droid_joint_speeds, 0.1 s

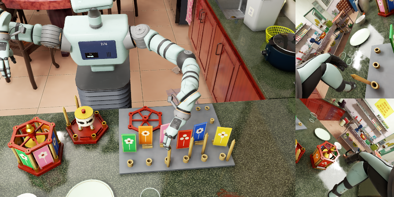R joints 146 117 -94 130 -113 104 -170, 387 -339 354, 0 0 -100, 100 0 0, 81, tips 13 -10 103, 18 89 104, 3 90 105. L joints 86 61 -56 59 120 -75 -3, 691 305 181, 0 0 -100, -80 60 0, 43, tips 13 -11 104, 18 -68 105, 4 -67 105. Torso joints 176. Base. Camera 1349 159 1036, -73 6 -68, 8 100 0

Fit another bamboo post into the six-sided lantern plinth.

[0.00, -0.01, 0.00, 0.00, 0.00, 0.00, 0.01, 0.00, 0.000, 0.000, 0.000, 0.000, 0.000, 0.000, 0.000, 0.000, 0.000, -0.22, -0.07, 0.02, 0.04, -0.15, 0.24, -0.11, 0.51, 0.000, -0.032, 0.000, 0.001, 0.025, 0.003, 0.000, 0.028, 0.001, 0.000, 0.000, 0.000, 0.00]
